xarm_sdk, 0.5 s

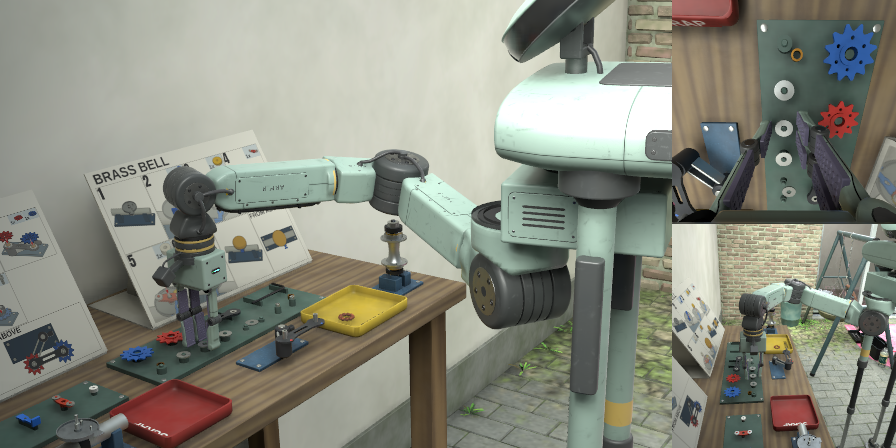R 740 32 37, 0 0 -100, 98 -21 0, 31. Camera -90 1233 675, 41 -86 -30, -91 -42 -4
arm.set_servo_cartesian([740.4, 32.1, 36.6, -179.8, 0.0, 77.6])
arm.set_gripper_position(221)

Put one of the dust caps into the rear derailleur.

arm.set_servo_cartesian([740.4, 32.1, 36.1, -179.8, 0.0, 77.6])
arm.set_gripper_position(106)
